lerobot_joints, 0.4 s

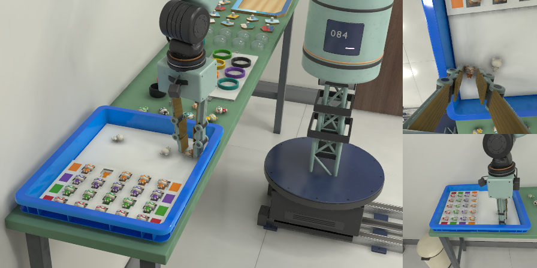R joints 19 64 70 -1 52 -5, 916 -307 42, -10 3 -99, -23 -97 0, 31. Torso joints 201. Camera 2162 67 847, -83 -23 -51, -28 96 3
{"j1.pos": 19.0, "j2.pos": 64.1, "j3.pos": 70.0, "j4.pos": -0.5, "j5.pos": 51.9, "j6.pos": -5.1, "grip.pos": 18, "t1.pos": 201.4}

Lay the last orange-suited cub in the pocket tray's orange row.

{"j1.pos": 19.0, "j2.pos": 64.4, "j3.pos": 70.0, "j4.pos": -0.5, "j5.pos": 51.6, "j6.pos": -5.1, "grip.pos": 11, "t1.pos": 201.4}
